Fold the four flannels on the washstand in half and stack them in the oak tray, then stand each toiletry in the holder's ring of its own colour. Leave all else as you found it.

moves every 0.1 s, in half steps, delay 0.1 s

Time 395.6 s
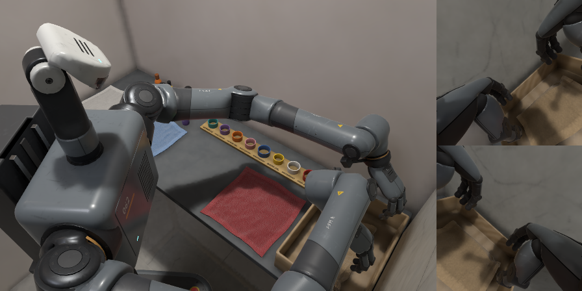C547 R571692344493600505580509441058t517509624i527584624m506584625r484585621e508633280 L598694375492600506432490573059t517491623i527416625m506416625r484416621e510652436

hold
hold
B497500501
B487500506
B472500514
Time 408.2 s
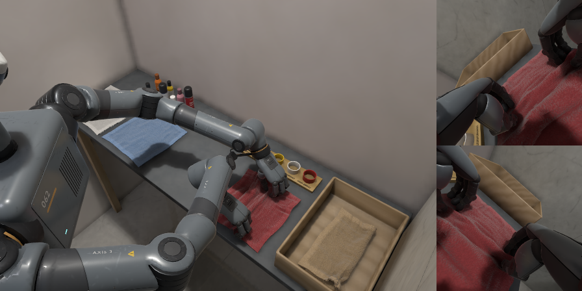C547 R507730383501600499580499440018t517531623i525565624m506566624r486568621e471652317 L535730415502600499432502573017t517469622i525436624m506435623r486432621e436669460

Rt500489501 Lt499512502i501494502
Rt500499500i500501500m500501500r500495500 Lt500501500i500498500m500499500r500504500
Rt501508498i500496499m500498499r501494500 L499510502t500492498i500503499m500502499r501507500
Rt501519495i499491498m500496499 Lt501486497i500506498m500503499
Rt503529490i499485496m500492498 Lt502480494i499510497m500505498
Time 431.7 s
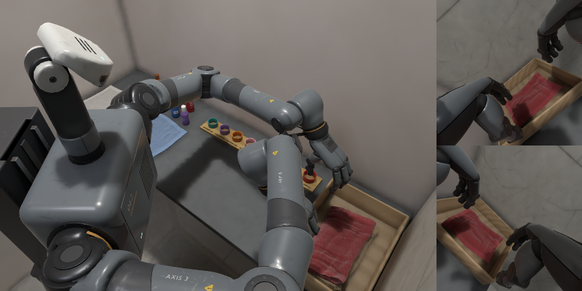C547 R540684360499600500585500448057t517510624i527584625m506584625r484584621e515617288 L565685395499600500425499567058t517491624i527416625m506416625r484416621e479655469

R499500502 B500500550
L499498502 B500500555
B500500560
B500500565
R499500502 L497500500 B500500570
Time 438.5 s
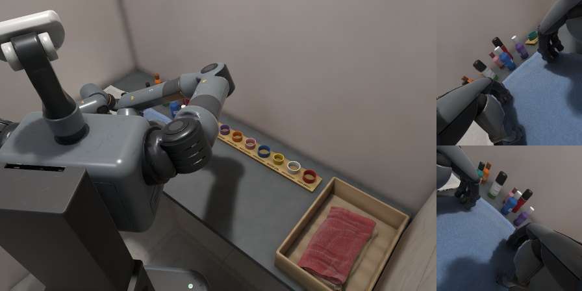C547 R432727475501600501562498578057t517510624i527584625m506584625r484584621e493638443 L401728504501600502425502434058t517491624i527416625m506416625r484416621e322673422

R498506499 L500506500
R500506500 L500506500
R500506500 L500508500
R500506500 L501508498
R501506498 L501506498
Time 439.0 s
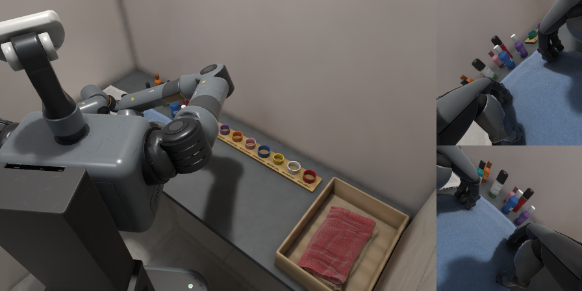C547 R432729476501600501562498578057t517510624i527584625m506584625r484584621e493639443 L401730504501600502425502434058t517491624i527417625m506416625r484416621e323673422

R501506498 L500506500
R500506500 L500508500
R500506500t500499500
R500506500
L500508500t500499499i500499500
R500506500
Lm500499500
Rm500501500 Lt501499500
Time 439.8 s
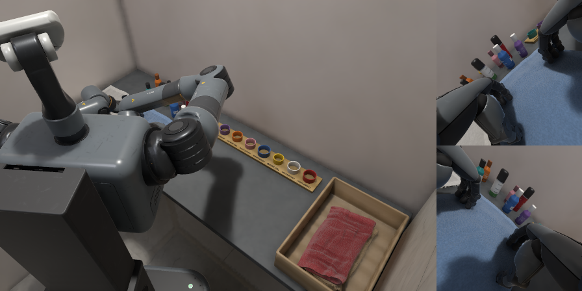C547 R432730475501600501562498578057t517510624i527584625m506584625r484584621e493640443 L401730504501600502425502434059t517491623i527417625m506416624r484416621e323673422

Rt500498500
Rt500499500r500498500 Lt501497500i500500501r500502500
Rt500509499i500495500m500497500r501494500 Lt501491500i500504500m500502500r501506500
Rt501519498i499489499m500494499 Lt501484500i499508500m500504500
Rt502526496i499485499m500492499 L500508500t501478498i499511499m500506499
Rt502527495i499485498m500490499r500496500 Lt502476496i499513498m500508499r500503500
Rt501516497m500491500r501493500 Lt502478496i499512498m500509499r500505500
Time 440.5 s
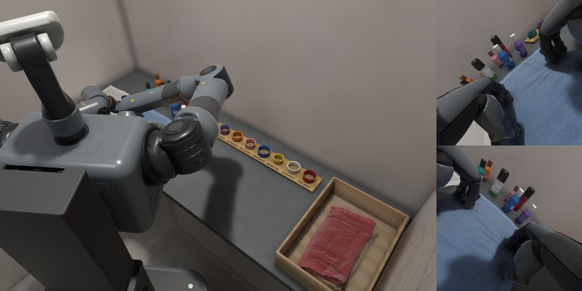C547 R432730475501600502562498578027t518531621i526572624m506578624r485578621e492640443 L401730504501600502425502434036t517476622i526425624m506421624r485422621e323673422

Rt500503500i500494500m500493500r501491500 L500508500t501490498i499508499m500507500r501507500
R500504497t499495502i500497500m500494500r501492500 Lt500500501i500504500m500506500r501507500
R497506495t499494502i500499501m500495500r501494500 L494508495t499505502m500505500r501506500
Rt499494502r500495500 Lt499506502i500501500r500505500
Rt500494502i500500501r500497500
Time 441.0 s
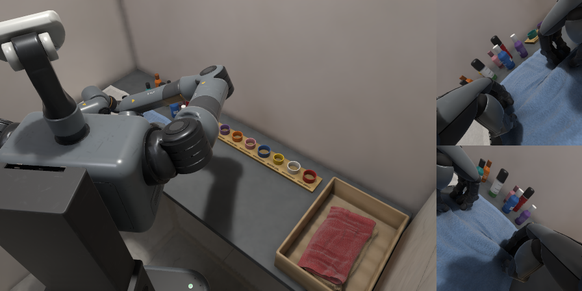C547 R433730476501600502563497578021t517533621i525568624m506573624r486567621e492640443 L402731505502600502425503434023t518468621i526430624m506426624r485431621e323674422

Rt500492502i500502500m500498500r500502500 Lt499507501i500499500m500501500r500499500
Rt500487502i501507500m500502500r499508500 Lt499512502i500496501m500498501r499493500
Rt499484501i501510500m500505500r499511500 Lt499515502i501493501m500496501r499490500
R497506497t499484502i501510501m500505500r499510500 Lt499514502i501493501m500496501
Rt499484501i501508500m500505500 Lt500514501i501493500m500496500
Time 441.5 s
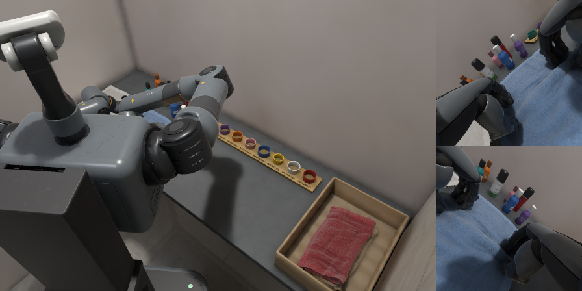C547 R432730475501600502562498578034t517525622i526575624m506575624r485576621e492640443 L401730504502600502425503434035t517476623i526426625m506425624r485424621e323674421

Rt499485501i501506500 L497510500t500513501i501493500m500496500r500498500
R501506498t499484501m500504501 L500510500t500513500m500496500
Rt499485501i500503501 L498510499t499513500
Rt499486501 Lt499513501m500497501
Rt499494500i500499500m500499500r500498500 Lt500505501i500500501m500500501r500502500
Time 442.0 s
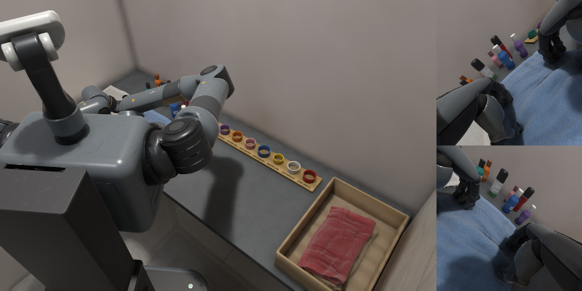C547 R432730476501600502563498578047t517516624i527580625m506579625r485578621e493640443 L402730504502600502425503434046t517484623i526421624m506422624r485422621e323674422

Rt500504500i500498500r500495500 Lt500494500i500503500m500501500r500505500
Rt501518497i499491499m500495499 Lt501480497i499510499m500505499
Rt502531492i499483497m500491498 L496508499t503468492i499517497m500508498
Rt504540486i498478495m500487497 Lt504461487i498521495m500512497r500502500
Rt503528489i499482495m500488497r500496500 L499508502t503474490i499517496m500511498r500505500
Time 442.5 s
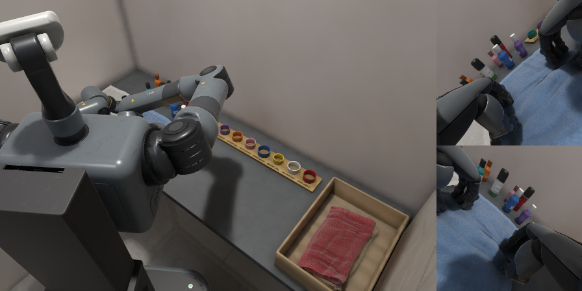C547 R432730476501600502562498578010t518543617i525566623m506572623r485573621e492640443 L401731504502600502425502434009t519457618i525434623m506429623r485427621e323674422

R498504499t501508498i499491498m500491499r501493500 Lt500494498i499509498r501507500
Rt500498503i500495500m500495501r501492500 L495506496t499508505i500503500m500503501r501507500
R498504499t499493505i500498501m500498501 L495508496t498512506i500501501r501507500
R498506499t499491504r500495500 L496508499t498512506i500499502
Rt499492503i500499500m500498500r500496500 Lt499509504i500498501m500501501r500504500
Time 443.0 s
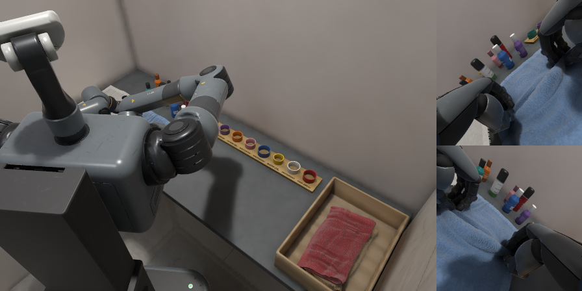C547 R432730476501600502562498578007t518541620i525564623m506566624r486565621e492640443 L402731504502600502425503434004t518458619i525439623m506435623r486436621e323674422

Rt499494502 L494510498t499508503r500503500
Rt499495502i500501501 Li500497501
Rt499493502i500503501m500500501r500501500 Lt499509503i500496502m500499501r500499500
Rt499488502i501506501m500503501r499506500 Lt499514503i501492502m500496501r499493500
Rt499485502i501507501m500505501r499509500 L496510499t499517503i501490501m500494501r499490500
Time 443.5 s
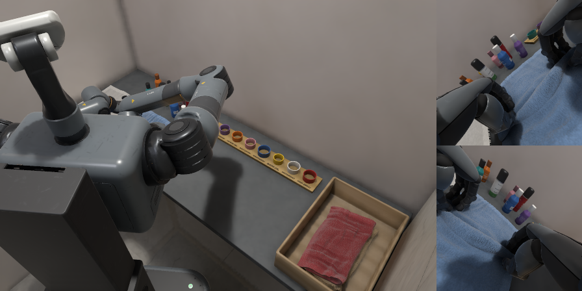C547 R432730476501600502562497578014t517535622i525565624m506567624r486564621e492640443 L401731504502600502425503434010t518462621i525438624m506434624r486437621e323674422

Rt499486502i501507501m500505500r499508500 Lt498517502i501490501m500494501
Rt500487501i501507501m500506500 Lt498517502i501490501m500493501
Rt500487502i501507501 L499510502t497516502i501492501m500494501
R500506500t500486502i501507501m500505501 Lt498516502i501492501m500494501
Rt500493502i500503501m500500501r500498500 Lt498513502i500495501m500497501r500501500
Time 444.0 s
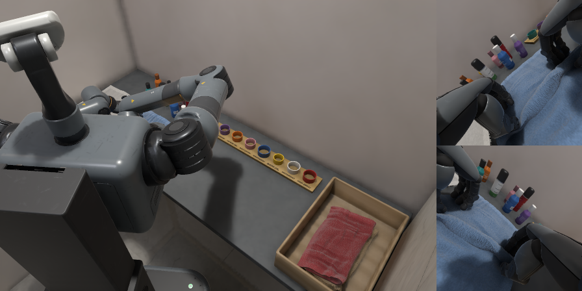C547 R432730476501600502562498578030t517525623i526571624m506572624r485572621e492640443 L402730504502600502425503434029t518474623i526428624m506428624r485429621e323674422

Rt500503500i500498500r500495500 Lt498507501r500503500
Rt500512498i499493499m500497500 L494510498t499495500i500503500m500502500r500505500
Rt501519494i499488497m500494498r500496500 Lt500486497i499508498m500504499
Rt502521494i499488497m500493498 Lt502477493i499514497m500507498
Rt502521493i499488497m500492498r500497500 Lt503467486i498520494m500511497
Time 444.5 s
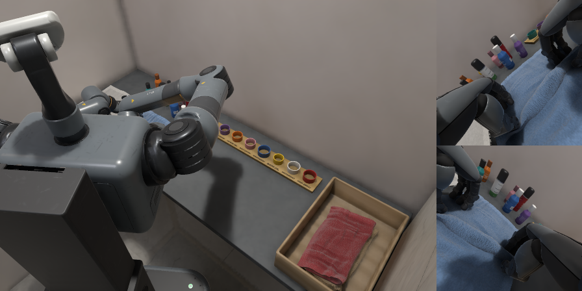C547 R432730475501600502562498578008t518541619i525563623m506568623r486566621e492640443 L401731504502600502425503434015t518463621i525434623m506430624r486433621e323674422

Rt501508497i499493498m500495499 Lt503478490i499515495r500502500
Rt500502500i500495499m500497500r500497500 Lt501493498i499509498m500507499r500503500
Rt500499501i500496500r500497500 Lt501500501i500506499m500503500r500504500
R498506499t500498501i500497500 L496508499t500502502i500505499
Rt499496502i500498500m500498500r500498500 Lt500505503i500504499m500502500r500504499
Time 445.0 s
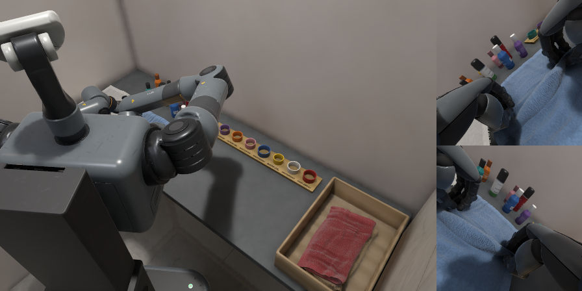C547 R432730476501600502562498578005t518542620i525561624m506566623r486562621e492640443 L402731504502600502425503434000t518453618i525438623m506436623r486437621e323674422

Rt499495502i500499500r500498500 L494510498t499507504i500502500
Rt499497501 Lt499508503i500501500
Rt500504499i500496499m500497500 Lm500501500
Rt501509497i499494498m500496499 Lt500502501i500502500r500501500
Rt502519492i499487496m500493498 Lt501494498i500506499m500504500
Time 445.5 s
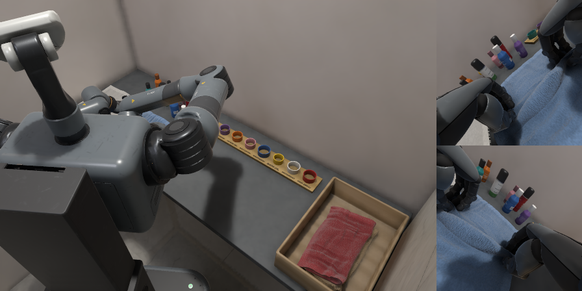C547 R432730476501600502562497578005t518541621i525561623m506565624r486560621e492640443 L402731504502600502425503434006t517459621i525438624m506436623r486440621e323674422

Rt503523489i499484494m500491497r500499499 Lt502485494i499511497m500506499
Rt503520490r500498500 Lt502483493i499512496m500507498r500501500
Rt504523488i499483493m500491497r500498500 Lt502483492i499514495m500508497
Rt504526485i498480492m500489496r500498500 Lt503479490i499516494m500509497r500502500
Rt504527484i498479491 Lt504476486i498519492m500510496
Rt505529484i498478491m500488496 Lt504473484i498522491m500511496
Rt505529483r500499500 Lt505472483m500512496r500501500
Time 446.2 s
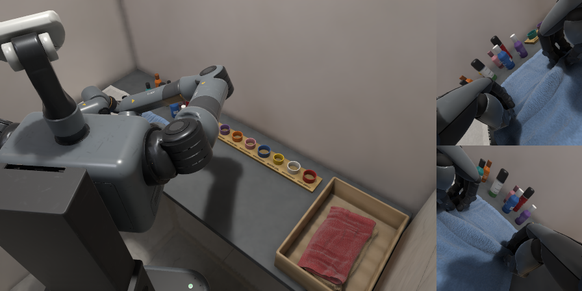C547 R432730476501600502563497578001t518544620i525560624m506563624r486558621e492640443 L402731504502600502425503434000t518454620i525439624m506439624r487443621e323674422

Li498523490m500512495
Rt505530482i498476490m500487495r500498500 Lt505471482m500513495r500502500
R497506497 Li498524490
hold
Rm500487495r500499500
Rt505531482r500499500 Lt505470482
Li498524489r500501500
Ri498476489 Lm500513494
Rm500486494r500499500
hold
L494510498
R497502497 L494508498
R497498497 L494502498497500503500i498525489
R498492499496500502500i498475489 L496496499
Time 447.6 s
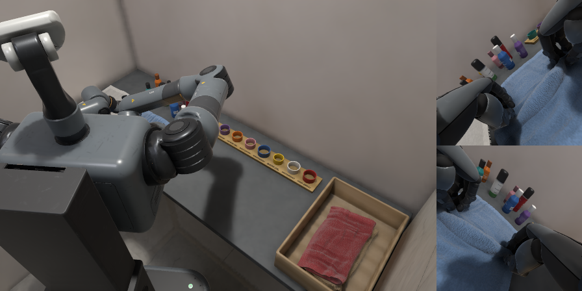C547 R432730476501600502562498578000t517544621i525560624m506562624r487555621e492640443 L402730504502600502425503434000t518454620i525439625m506439624r487445621e323674422

R498486499 L496490499497500503500
R500480500 L500482500497500503500m500514494
R500476503t505532481 L503476500t505469481
R500472503499500502500r500499500 L503472500499500502500
R499468502 L501468498497500500500r500501500
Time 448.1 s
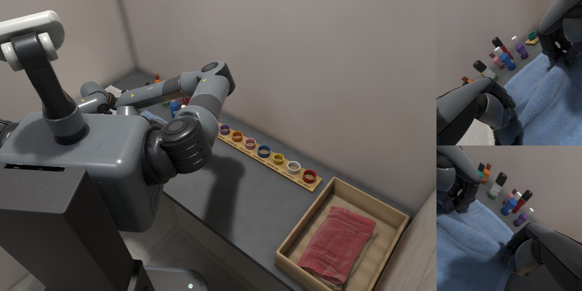C547 R432724476500600500562500578000t517544621i525560625m506561624r487555621e494637443 L401726504500600500425500434000t518455621i525439625m506440624r487445621e322672423

R500464500 L500464500
R501464498 L500464500
R500464500 L501464498499500502500
R500464500 L501464498
R501464498 L500462500
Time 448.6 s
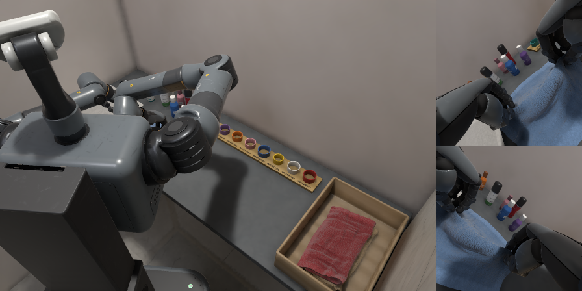C547 R432714476500600500562500578000t517544621i525560625m506561624r487554621e496631443 L402716504499600499425499434000t518455621i525439625m506440624r487446621e321668425

R500462500 L500460500
R500462500 L500462497
R501462498 L500462497
R501462498 L501462498
R501464498497500500500 L501462498
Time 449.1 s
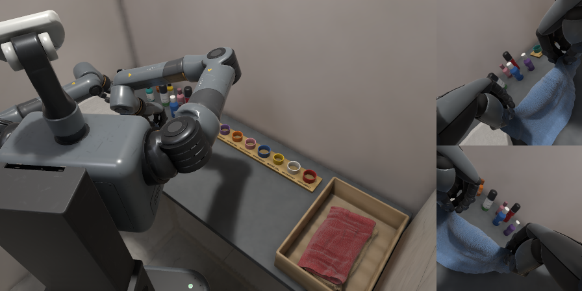C547 R432704475500600500562500578000t517544621i525560625m506561624r487554621e498625442 L402705503499600499425499434000t518455621i525439625m506440624r487446621e319664426

R498462499 L500464497
R498462499 L500464497
R501464498 L500462497
R501464498 L500462500
R500464497 L501462498
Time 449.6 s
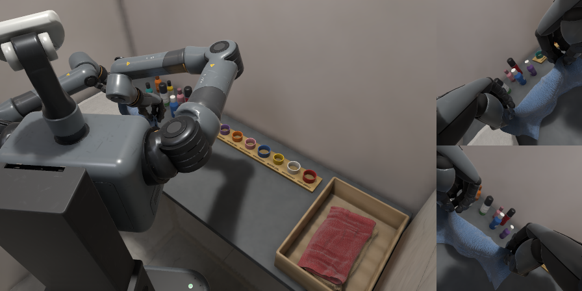C547 R432694475500600499562501578000t517544621i525560625m506561624r487554621e500620441 L402695503499600499425499434000t518455621i525439625m506440624r487446621e318660428

R500462497 L501464498
R500462500 L501462498
R500462500 L498462499
R500464497 L500462497
R503462497 L503462497
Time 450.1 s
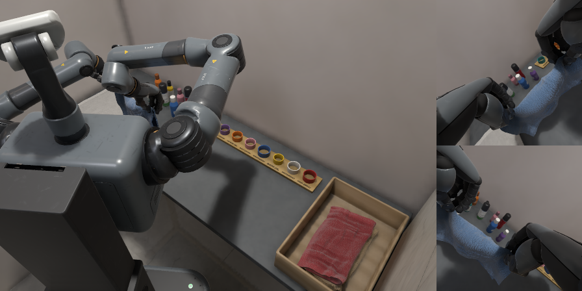C547 R432684474499600499562501578000t517544621i525560625m506561624r487554621e501615440 L402685502499600499425498434000t518455621i525439625m506440624r487446621e318657429

R503462497 L503462500
R501462498 L501464498
R501464498 L500462497
R501464498 L500462497
R500464497 L501464498
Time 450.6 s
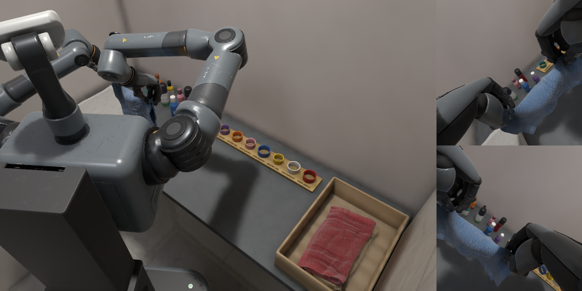C547 R432673474499600499562501578000t517544621i525560625m506561624r487554621e503610438 L402675502499600499425499434000t518455621i525439625m506440624r487446621e318653431

R500466497 L501468498
R501472498 L500472497
R500476500 L500474497
R500480500e497480495 L501478498
R501482498e497472492 L500484500
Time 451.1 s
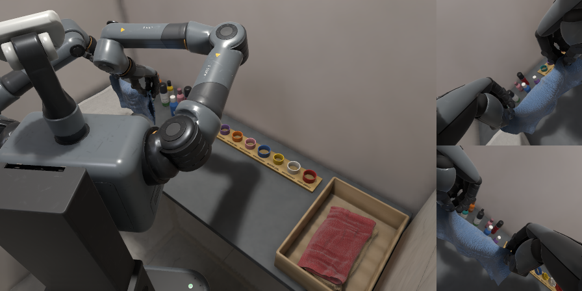C547 R432666473499600499562501578000t517544621i525560625m506561624r487554621e503606437 L402667501499600499425499434000t518455621i525439625m506440624r487446621e319650433

R501486498 L500486500
R500490500 L500490500
R500494500 L500494500
hold
hold
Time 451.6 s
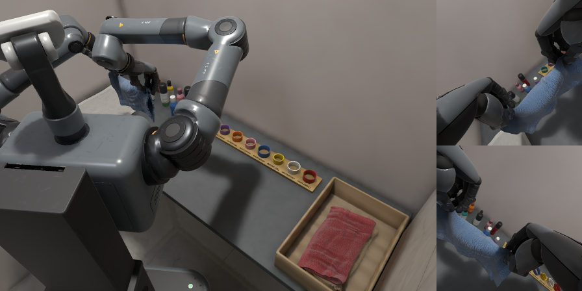C547 R432664473499600499562502578000t517544621i525560625m506561624r487554621e503603436 L402665501499600499425499434000t518455621i525439625m506440624r487446621e319649433

hold
hold
hold
hold
hold
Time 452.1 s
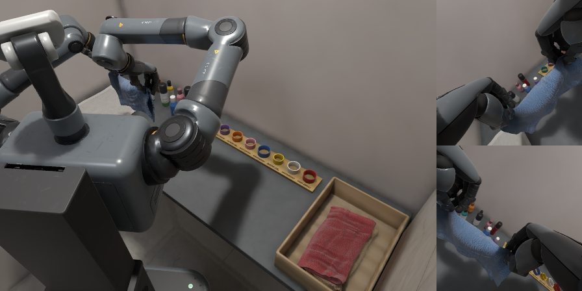C547 R432664473499600499562501578000t517544621i525560625m506561624r487554621e503603436 L402665501499600499425499434000t518455621i525439625m506440624r487446621e319649433

hold
B500500498
B500500493
B500500485
B500500477
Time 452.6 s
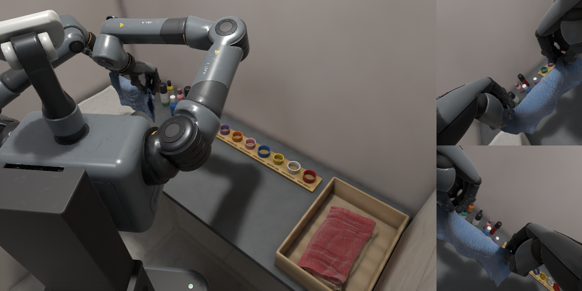C547 R434664473500600499564501577000t517544621i525560625m506561624r487554621e504603434 L404665502499600499424499435000t518455621i525439625m506440624r487446621e320649435

L504500498 B500500469
B500500463
R503500500 B500500458
L503498500 B500500452
R501500498 B500500446
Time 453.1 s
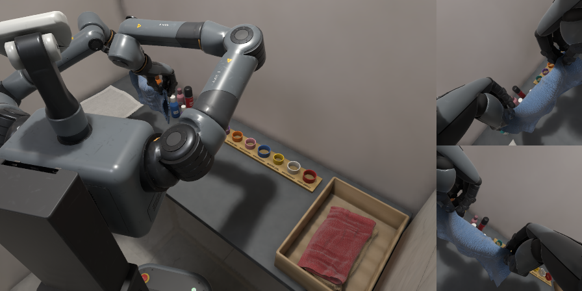C547 R451664470499600499574501567000t517544621i525560625m506561624r487554621e515603422 L426665502499600499415499447000t518454621i525439625m506440624r487446621e333649449

R501500498501502498500 B500500440
B500500436
R501498498 B500500432
B500500427
L501500498 B500500424
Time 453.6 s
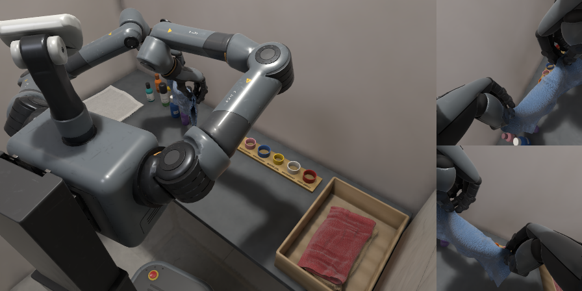C547 R478664459500600499588501547000t517544621i525560625m506561625r487554621e528603397 L461665497499600499405499469000t518454621i525439625m506440624r487446621e358649468

R501500498 B500500421
B500500418
B500500416
B500500415
B500500414
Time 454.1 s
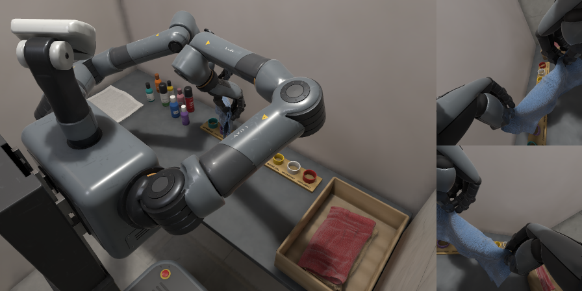C547 R507664437499600499598501518000t516544621i525559624m506561625r487554621e535603363 L502665478498600499400498499000t519454620i525439625m506441624r487446621e395649481

Rm500486494 B500500414
B500500415
Li498526488 B500500417
B500500419
Ri498476489 B500500421
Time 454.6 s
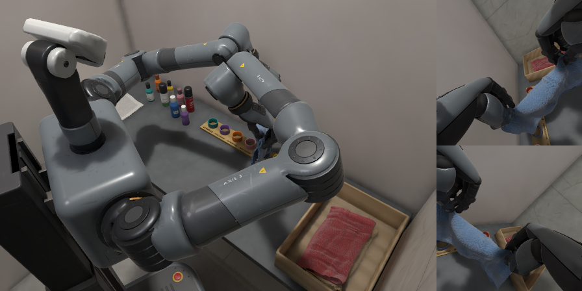C547 R527664406499600500599501486000t515544621i525559624m506562625r487554621e532603327 L536665447498600500405498530000t519454620i525439625m506441624r487446621e435649483

B500500423
B500500427
Ri498476489 B500500431
B500500436
Rt508533481 B500500441
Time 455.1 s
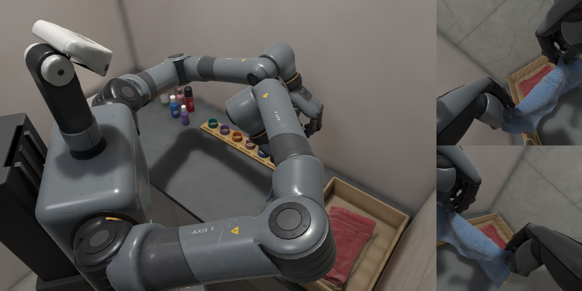C547 R537664376499600500592501460000t515544621i525558624m506562625r487554621e520603298 L556665412498600500416498555000t519454620i525439625m506441624r487446621e469649475

Rr500499500 B500500447
B500500452
R499500502m500485493 L499500502 B500500459
Rt508533480i498475488 B500500465
B500500471
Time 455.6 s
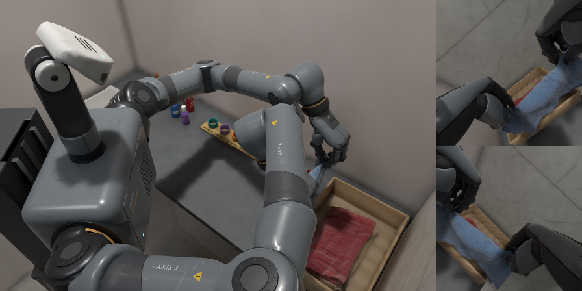C547 R539664356499600500584501445000t514544621i525558625m506562625r487554621e508603282 L564665388498600501427498568000t519454620i525439625m506441624r487446621e488649465

L500498503 B500500478
R499498502 B500500485
R499498504 L499500504 B500500493
L497500503
hold
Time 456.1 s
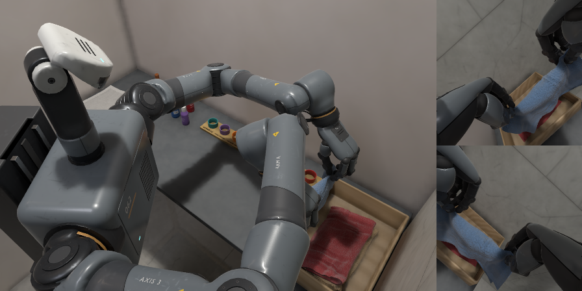C547 R538664350499600500581501441000t514544621i525558624m506562625r487554621e505603278 L565665382498600501431498572000t519454620i525439625m506441624r487446621e493649462

R500500500
hold
hold
hold
R503500503 L503500503
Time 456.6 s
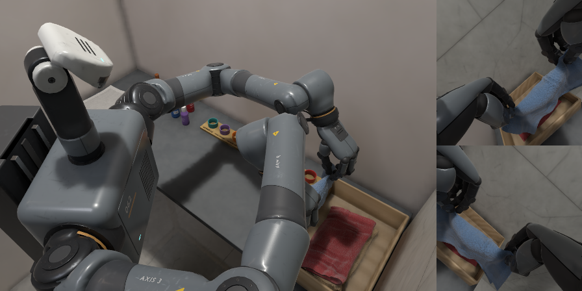C547 R538664350499600500581501441000t514544621i525558624m506562625r487554621e505603278 L565665382499600501431498572000t519454620i525439625m506441624r487446621e493649462

R505500504 L506502505
R509502505 L509502505
R512504505 L510504503
R513506506 L515504505
R515506507 L516504506
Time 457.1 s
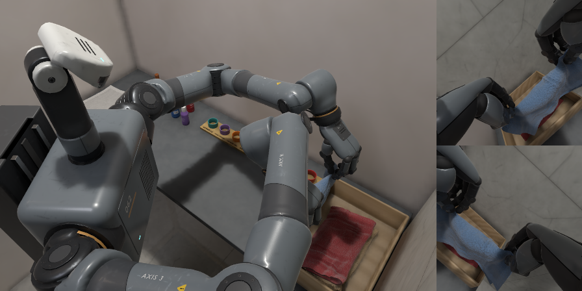C547 R541664352499600500581501441000t514544621i525558624m506562625r487554621e506604280 L568666383498600501430498572000t519454620i525439625m506441624r487446621e494649461

R516506509502500501500 L516506509
R519506508 L518508510
R521508510 L521508510502500501500
R522512508 L522510508
R522514508502500501500 L523512509
